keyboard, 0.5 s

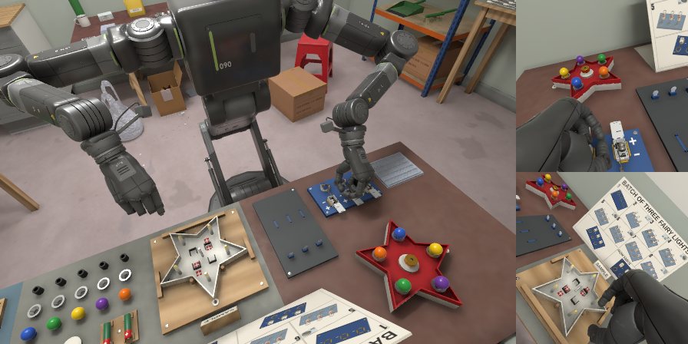R -271 468 344, 0 100 0, 67 0 -74, 17, tips 15 24 124, 15 69 125, 7 43 74, -10 40 66, -21 39 60. L 190 598 445, -35 91 -23, -54 0 84, 0, tips 17 -38 107, 19 -54 109, 7 -43 69, -10 -41 61, -21 -40 55. Base. Camera 1420, -6 74 67, 100 8 0

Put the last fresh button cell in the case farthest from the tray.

L> a13 f3 w1 e3
